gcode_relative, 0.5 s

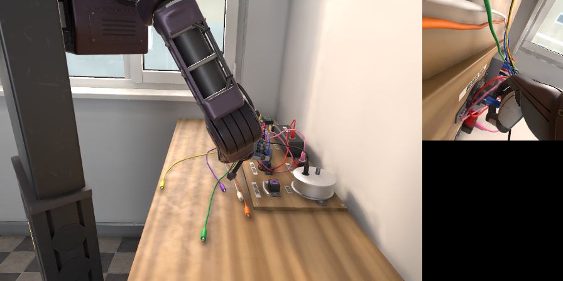R 499 -139 53, 79 -49 -36, 55 83 6, 0, tips 12 31 89, 16 49 91, 5 38 53, -9 36 47, -18 35 42. Base. Camera -185 -641 420, 60 71 -36, 77 -64 3

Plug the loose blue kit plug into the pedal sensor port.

G91 G1 X-1.9 Y-0.6 Z-8.1 A4.0 B-1.3 C0.0 S0.0
